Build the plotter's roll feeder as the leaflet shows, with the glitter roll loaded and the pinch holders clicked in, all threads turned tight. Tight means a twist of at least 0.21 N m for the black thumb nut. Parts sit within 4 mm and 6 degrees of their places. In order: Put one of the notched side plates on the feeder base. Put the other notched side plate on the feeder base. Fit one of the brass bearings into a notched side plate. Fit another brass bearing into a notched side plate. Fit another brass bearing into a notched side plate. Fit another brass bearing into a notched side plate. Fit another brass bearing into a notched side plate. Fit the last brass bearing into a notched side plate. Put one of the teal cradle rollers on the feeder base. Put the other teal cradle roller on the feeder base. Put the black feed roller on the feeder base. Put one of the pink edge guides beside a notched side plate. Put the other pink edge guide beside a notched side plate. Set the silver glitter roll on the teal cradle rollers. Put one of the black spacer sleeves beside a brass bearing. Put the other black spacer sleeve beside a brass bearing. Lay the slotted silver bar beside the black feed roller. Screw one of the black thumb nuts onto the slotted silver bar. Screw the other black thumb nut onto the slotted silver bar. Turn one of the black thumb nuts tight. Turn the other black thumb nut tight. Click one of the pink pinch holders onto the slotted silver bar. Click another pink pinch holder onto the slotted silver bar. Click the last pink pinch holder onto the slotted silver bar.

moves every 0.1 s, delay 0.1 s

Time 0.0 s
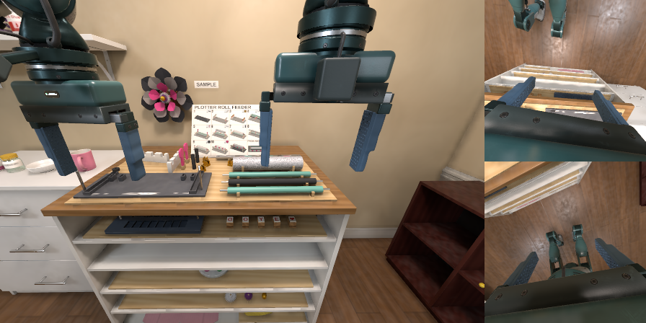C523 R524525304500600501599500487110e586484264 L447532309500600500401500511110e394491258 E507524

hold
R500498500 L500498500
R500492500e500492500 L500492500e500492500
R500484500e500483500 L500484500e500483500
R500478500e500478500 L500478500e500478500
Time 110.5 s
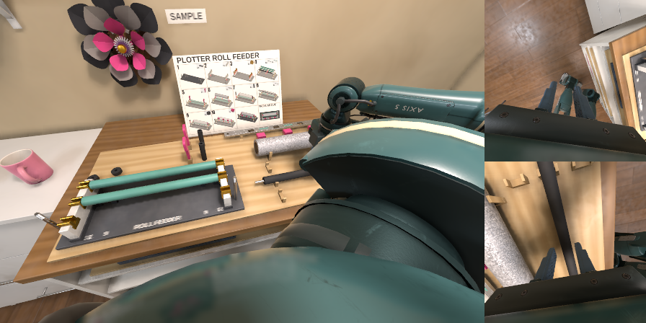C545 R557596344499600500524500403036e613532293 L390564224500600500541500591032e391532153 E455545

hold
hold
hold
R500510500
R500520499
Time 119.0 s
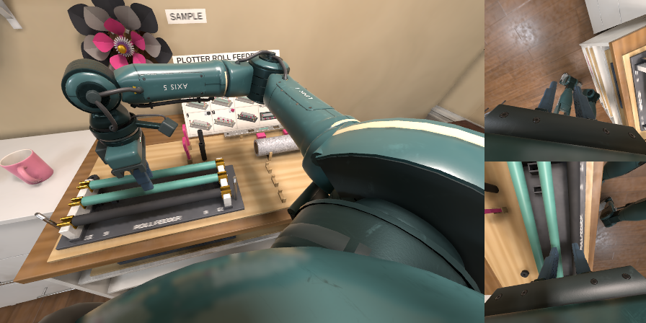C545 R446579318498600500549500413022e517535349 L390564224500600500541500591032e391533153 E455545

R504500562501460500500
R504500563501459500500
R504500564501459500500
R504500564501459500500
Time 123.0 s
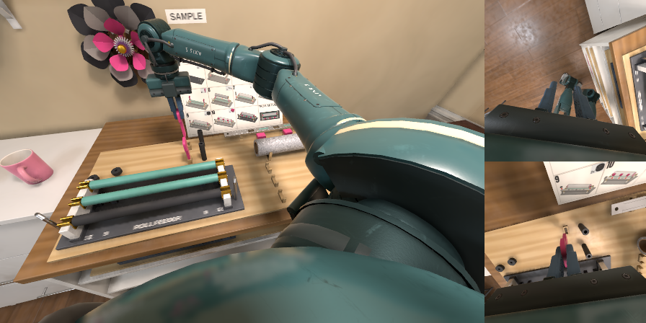C545 R449572375500600501597500523007e519533349 L390564224500600500541500591032e391533153 E455545

R470479462499499500500
R464491454
R461497450
R459501447
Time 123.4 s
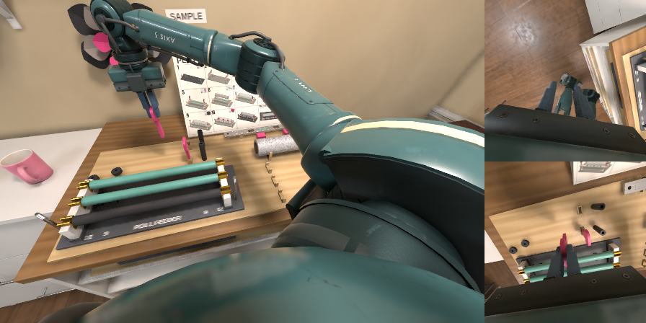C545 R436564359500600500597500524007e509528346 L390564224500600500541500591032e391533153 E455545

R459501447500500501500
R459501448
R460500448
R461500449
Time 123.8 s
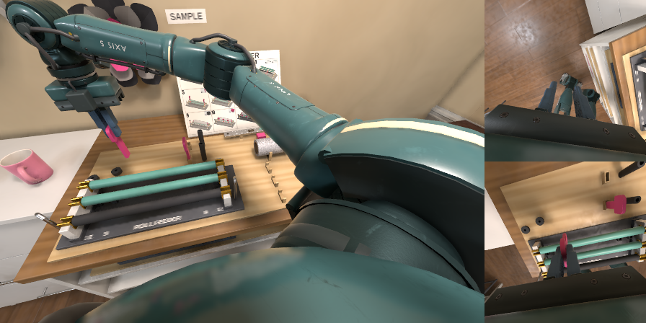C545 R416564333499600500597500524007e490527334 L390564224500600500541500591032e391533153 E455545

R463501453
R471508463
R479516474
R489526487
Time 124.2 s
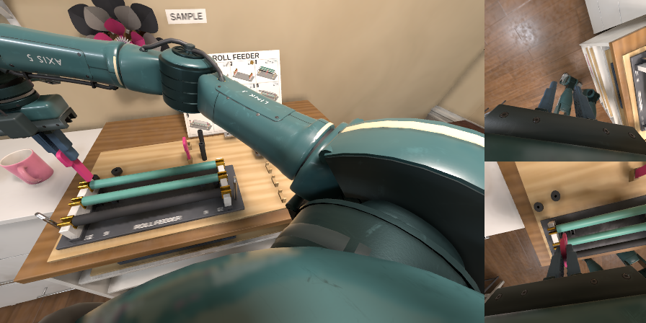C545 R405567318499600501597500524007e480527324 L390564224500600500541500591032e391533153 E455545

R496532495
R499527499
R500518500
R500509500
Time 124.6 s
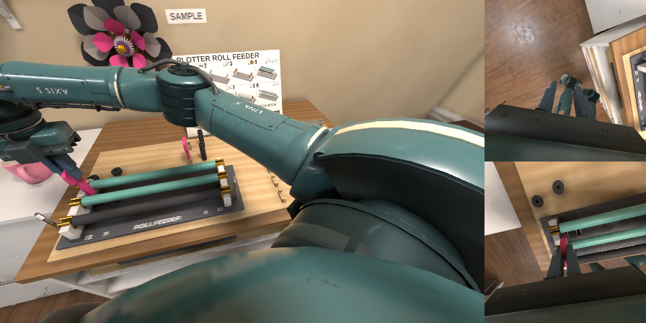C545 R402578315499600500597501524007e477533322 L390564224500600500541500591032e391533153 E455545

hold
hold
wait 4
R501503500
R501506499
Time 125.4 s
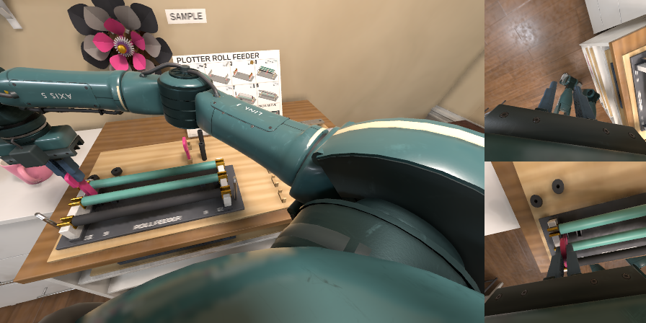C545 R403580315499600500597501524007e478534323 L390564224500600500541500591032e391533153 E455545

R501509499
R500510499
R500512500
R500512500
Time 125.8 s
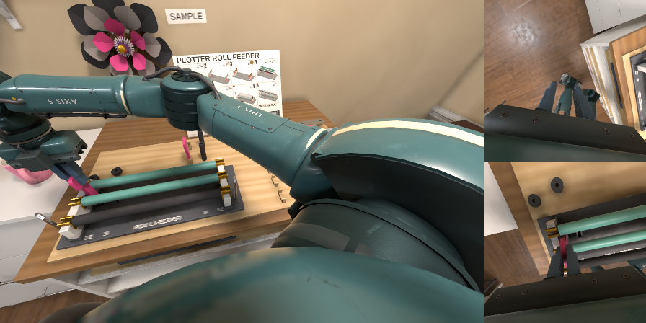C545 R403583315499600501597501524007e478536323 L390564224500600500541500591032e391533153 E455545

R501510500
R501508500
hold
hold
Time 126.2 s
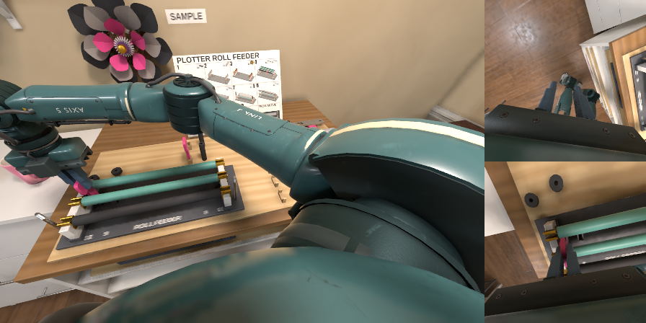C545 R403587315498600501597501524007e478538324 L390564224500600500541500591032e391533153 E455545

R500503500500500499500
hold
hold
R500503500500500500510
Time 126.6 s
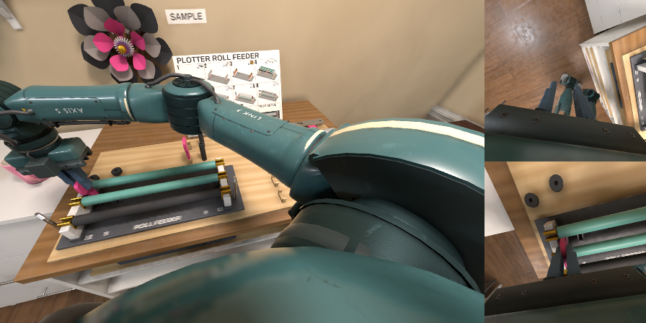C545 R403587315499600501597501524007e478538323 L390564224500600500541500591032e391533153 E455545

R500503500500500500509
hold
hold
hold
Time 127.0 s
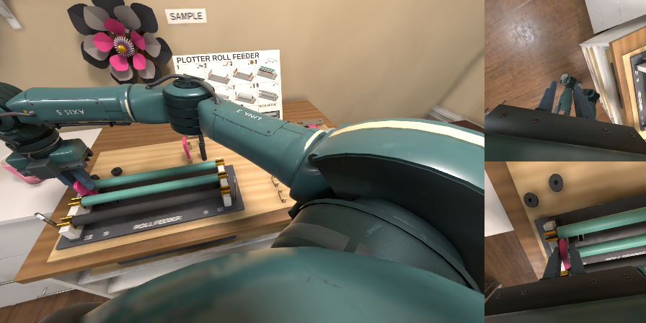C545 R403588315499600501597501524016e478538323 L390564224500600500541500591032e391533153 E455545

hold
R500491500
R500482500
R500474500
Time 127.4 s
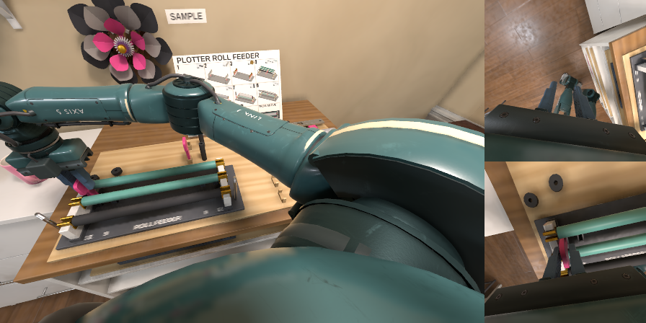C545 R403586315499600501597501524016e478537323 L390564224500600500541500591032e391533153 E455545

R501472500
R504480503
R509491507500500500506
R519498517
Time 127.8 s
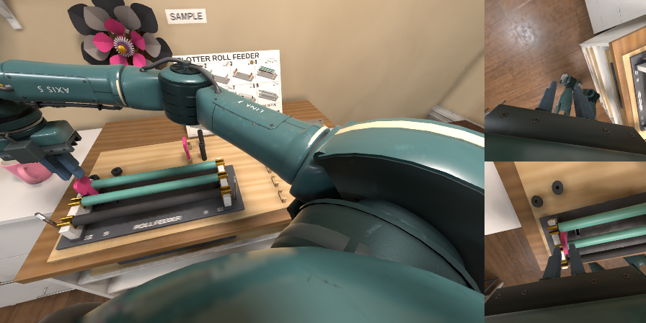C545 R404576316499600501597501524016e478532323 L390564224500600500541500591032e391533153 E455545

R530499526
R540500534
R547500539
R550500541
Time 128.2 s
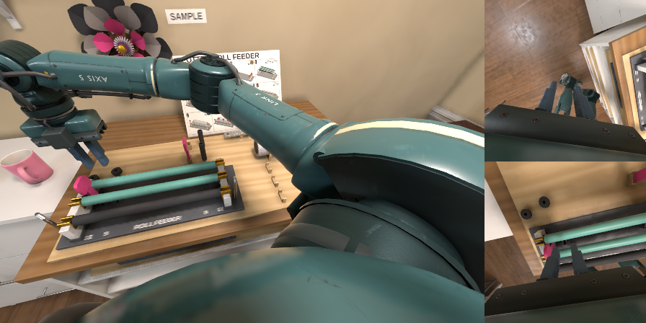C545 R415575326499600501597501524022e490533335 L390564224500600500541500591032e391533153 E455545

R550500542
R550500542
R549500541
R545500537500500499500
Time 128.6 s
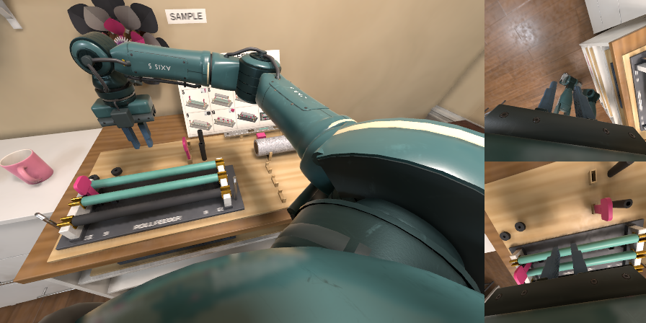C545 R436575344498600501597501524022e511534347 L390564224500600500541500591032e391533153 E455545

R538501532e536497508
R527506523e525499504
R516510514500500499500 Le500501500
R508508507
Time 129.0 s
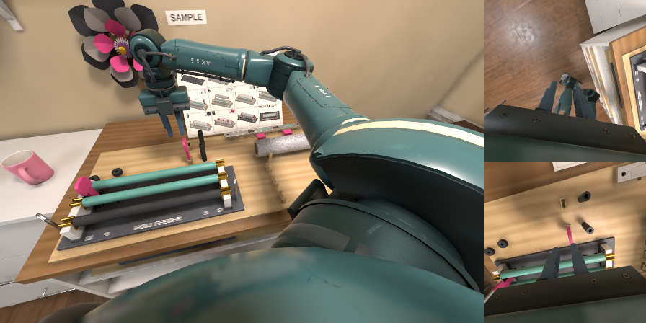C545 R452576357499600501597501524022e527534351 L390564224500600500541500591032e391533153 E455545

R502502502
hold
hold
hold
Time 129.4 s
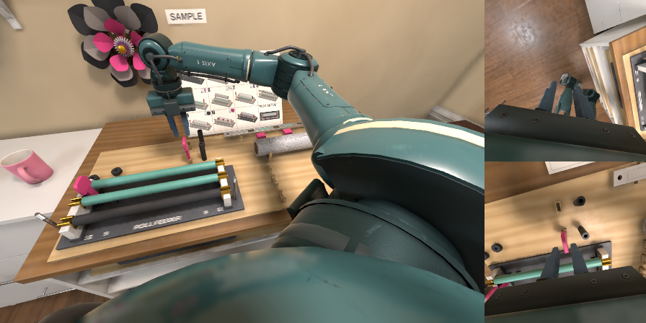C545 R455579359500600501597500524022e529534351 L390564224500600500541500591032e391533153 E455545

hold
hold
R500508500
R500516500
R500521500
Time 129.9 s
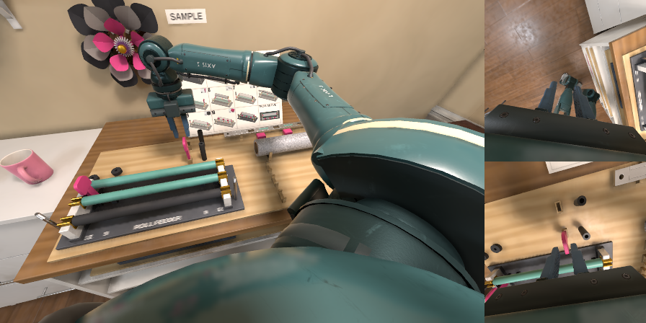C545 R454581359500600501597500524022e529535351 L390564224500600500541500591032e391533153 E455545

R500522500
R500518500
R500512500
R500506500
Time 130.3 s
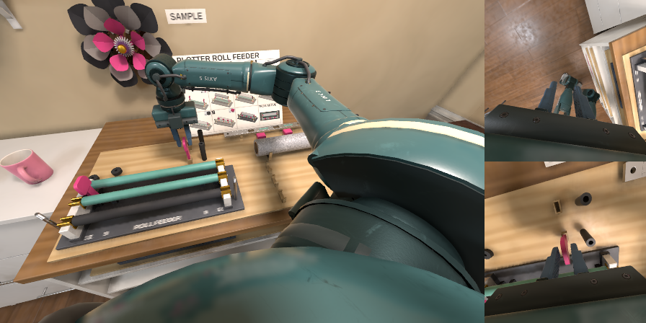C545 R454589359500600501597500524022e529538351 L390564224500600500541500591032e391533153 E455545

hold
hold
R500500500499500500478
hold
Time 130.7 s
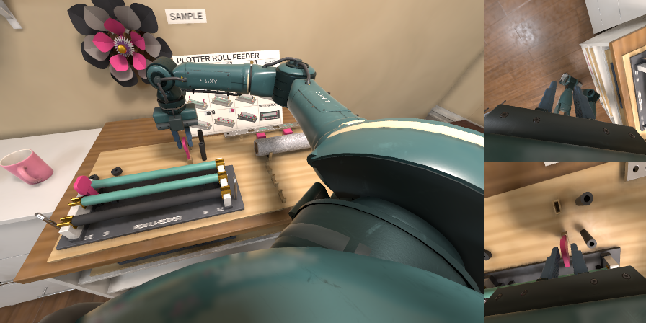C545 R454590359500600501597500524022e529539351 L390564224500600500541500591032e391533153 E455545

hold
hold
hold
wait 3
R500493500
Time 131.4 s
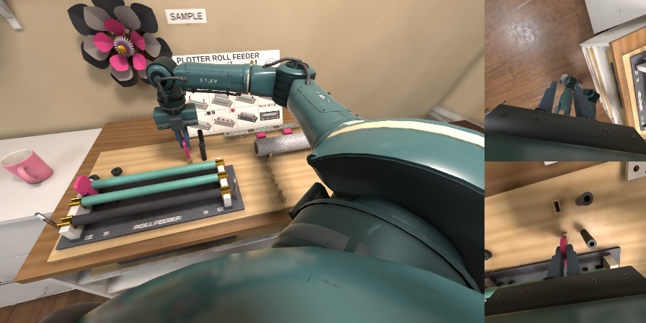C545 R454590359500600500597500524007e529539351 L390564224500600500541500591032e391533153 E455545

R500484500
R500471500
R501461499
R505456494
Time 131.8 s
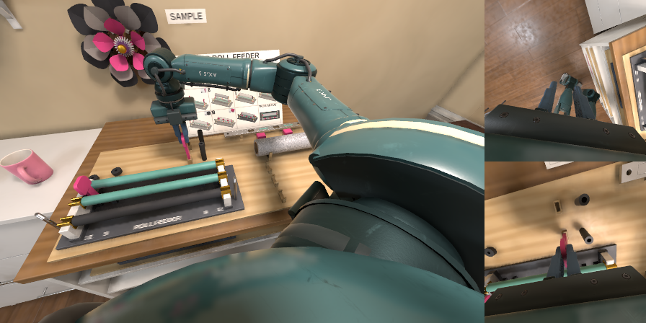C545 R454583359500600500597500524007e529537351 L390564224500600500541500591032e391533153 E455545

R512457488
R523467478
R533479468
R540490461500500500500
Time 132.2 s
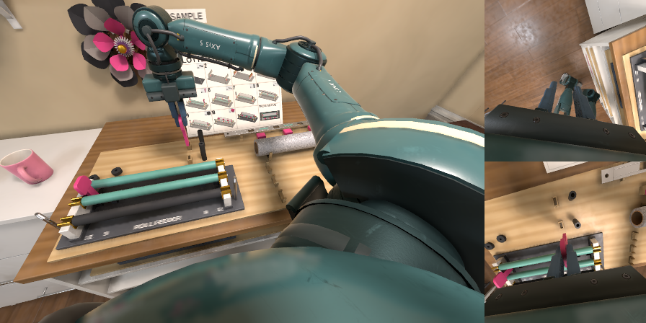C545 R460566354499600500597500524007e533530351 L390564224500600500541500591032e391533153 E455545

R542498460
R535508466
R525517475
R514527486
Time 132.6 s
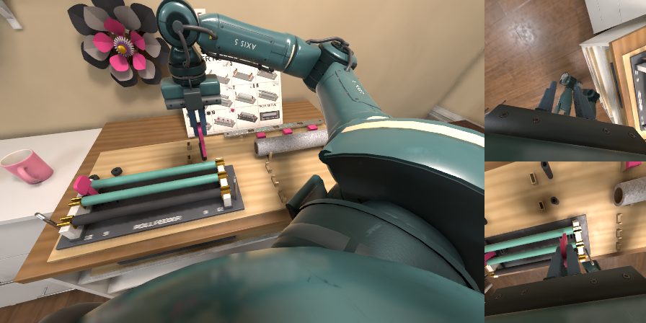C545 R476565338499600501597501524007e548531351 L390564224500600500541500591032e391533153 E455545

R506533495500501499500
R502529499
R500519500
R500509500
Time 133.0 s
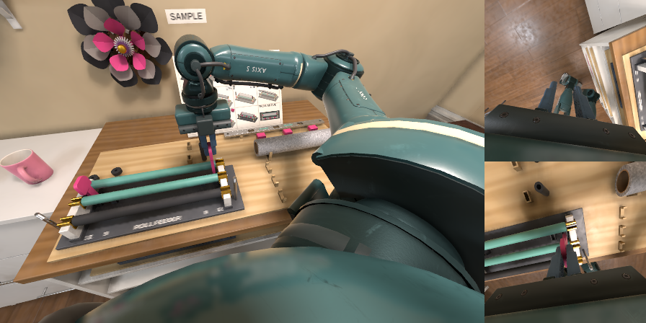C545 R480577335500600501597500523007e552536350 L390564224500600500541500591032e391533153 E455545

hold
hold
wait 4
R500502500
R500504499
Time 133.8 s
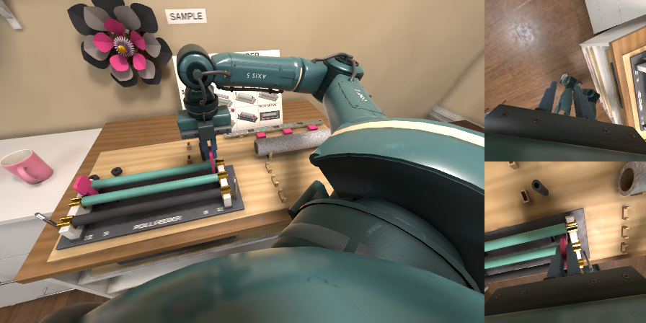C545 R480579335500600501597500523007e553537350 L390564224500600500541500591032e391533153 E455545

R500506499499499501500
R500507500
R500509500
R500510500
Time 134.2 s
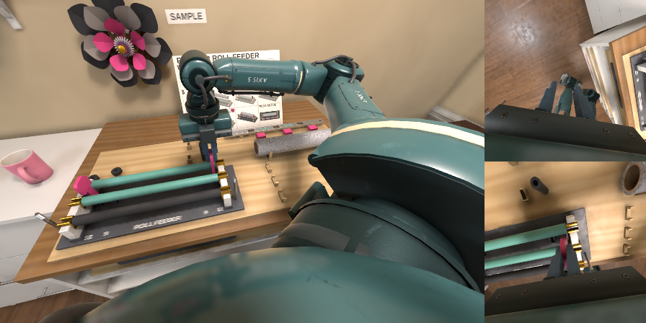C545 R480582335499600500597501524007e553538350 L390564224500600500541500591032e391533153 E455545

R500511500
R500511500
R500509500
R500506500
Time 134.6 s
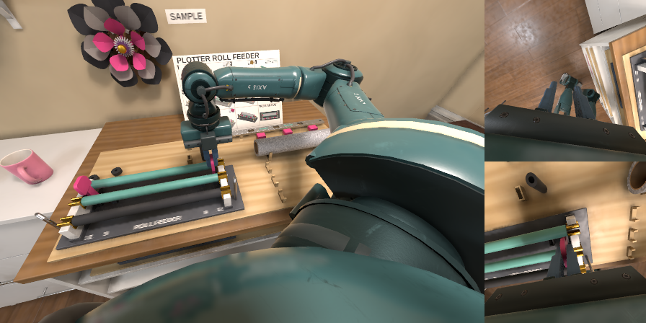C545 R480586335499600500597501524007e554539350 L390564224500600500541500591032e391533153 E455545

hold
hold
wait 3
R500502500500500500510
R500502500500500500509
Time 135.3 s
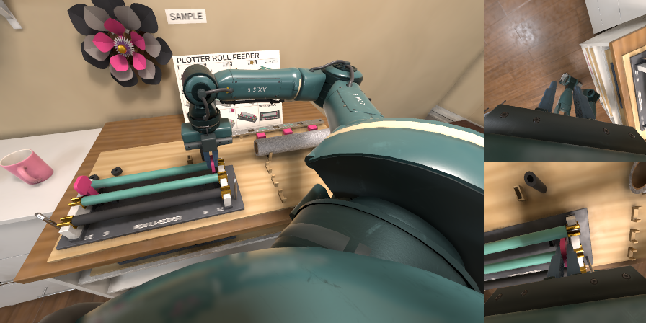C545 R480587335499600500597501524007e554540350 L390564224500600500541500591032e391533153 E455545

hold
hold
hold
hold
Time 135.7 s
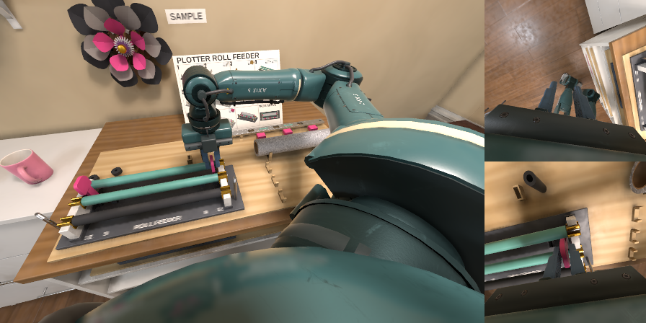C545 R480588335499600500597501524016e554540350 L390564224500600500541500591032e391533153 E455545

R500494500
R500487500
R500476500
R502468501500502500500e499485500 Le500501500
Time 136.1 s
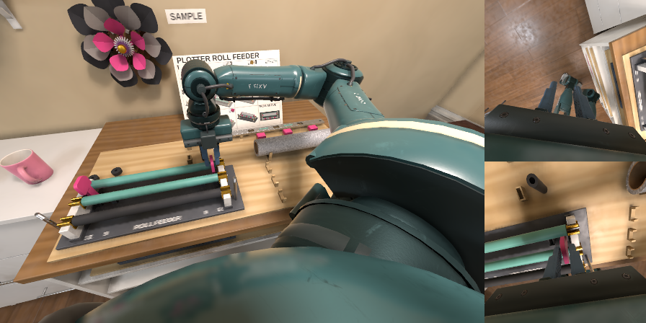C545 R480584335499600500597501524016e554539350 L390564224500600500541500591032e391533153 E455545

R509469505500506500500
R518476510500512499540
R530487518500519500540
R540495524500526500540
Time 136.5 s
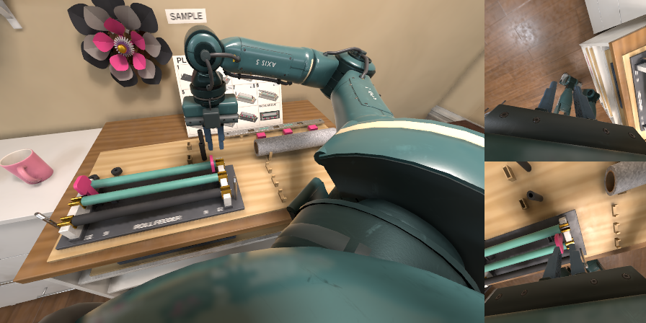C545 R485572338499600500599501512016e557534350 L390564224500600500541500591032e391533153 E455545

R547499528500531500540
R551500530500533500540
R553500531500534499540
R554500531500534499540
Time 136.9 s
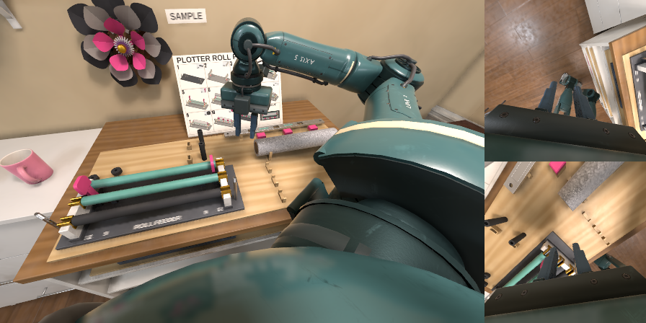C545 R508571352499600501592501460038e581536339 L390564224500600500541500591032e391533153 E455545

R553500530500534500538
R553502531500534500500
R552510531500534499500
R551519530500533499500e522503477
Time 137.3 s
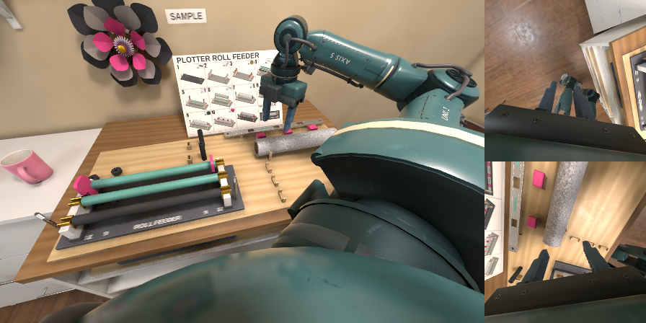C545 R528572363498600500566501425070e592537330 L390564224500600500541500591032e391533153 E455545

R546527527501529499500e518503480
R539530523501525499500e513502485
R527524516500517499500e508500491
R516516510500510500500e505500495
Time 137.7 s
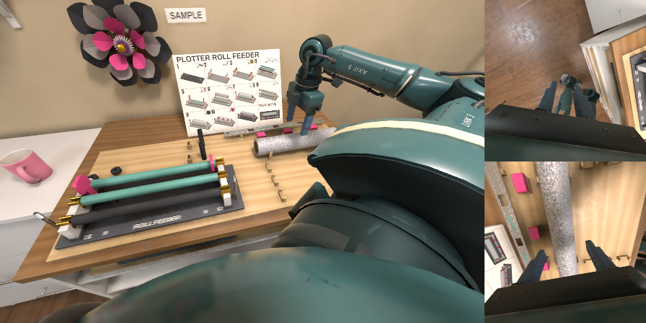C545 R547583374500600500530501405076e599537322 L390563224500600500541500591032e391533153 E455545

R507507505501505500500e502500498
Re501501499
hold
hold
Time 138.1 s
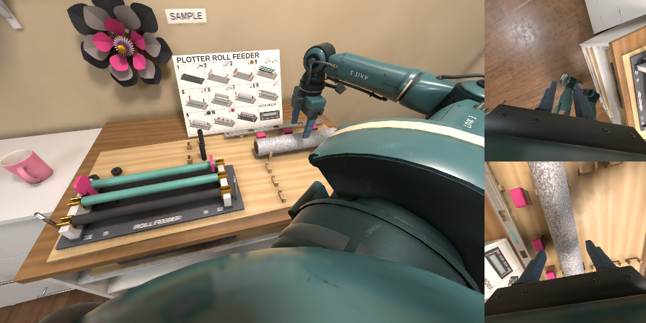C545 R549586376500600501524501403076e601538320 L390564224500600500541500591032e391533153 E455545

hold
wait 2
R500507500
R500515499
R500520499499500501500
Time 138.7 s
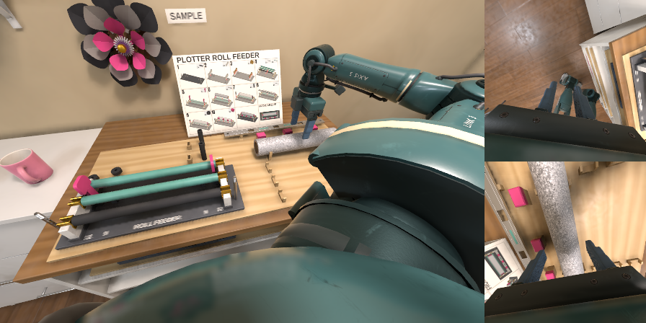C545 R549588376500600501524501403076e601538320 L390563224500600500541500591032e391533153 E455545

R500521500
R500522500
R500522500
R500517500
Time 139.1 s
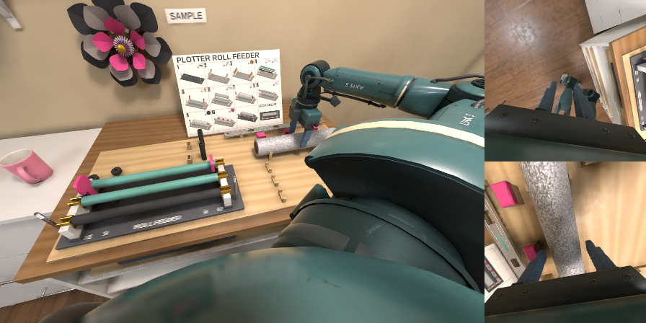C545 R549597376499600500524500403076e601537320 L390563224500600500541500591032e391533153 E455545

R500511500
R500505500
hold
hold
